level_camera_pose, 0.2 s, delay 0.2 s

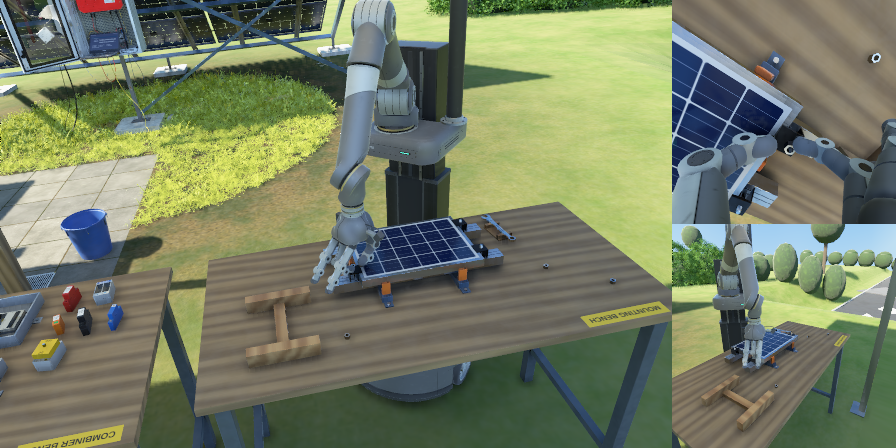R -10 783 1069, 0 100 -1, -76 -1 -65, 18, tips 0 -21 157, 30 123 158, 0 21 161, -30 123 158. Base. Camera 869, -4 51 86, 100 9 0
R498696517500600499424499435018t500500500i500500500m500500500r500500500 B500500500

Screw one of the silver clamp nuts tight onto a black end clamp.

R493696521500600500423500436014m500496498r500501499
